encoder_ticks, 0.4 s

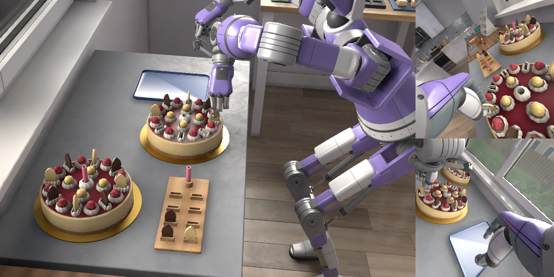R joints 138 65 -84 128 -101 74 -134, 477 -173 972, 0 0 -100, 94 34 0, 25, tips 15 19 125, 15 75 126, 6 43 74, -10 40 66. L joints 151 21 -117 107 97 -103 159, 485 125 899, 0 0 -100, -15 -99 0, 0, tips 15 -38 125, 17 -55 126, 6 -44 67, -10 -41 60. Torso joints 303. Base. Camera 678 1414 1756, -11 -80 -59, -99 10 4
3617,2793,1087,3509,904,2890,524,25,15,19,125,15,75,126,6,43,74,-10,40,66,3763,2286,720,3261,3148,876,3852,0,15,-38,125,17,-55,126,6,-44,67,-10,-41,60,303,0,0,2048

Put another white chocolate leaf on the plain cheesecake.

3617,2793,1087,3509,904,2890,524,25,15,19,125,15,74,126,6,43,74,-10,40,66,3765,2287,722,3260,3150,874,3851,2,16,-34,125,17,-59,126,6,-43,68,-10,-41,60,303,0,0,2048
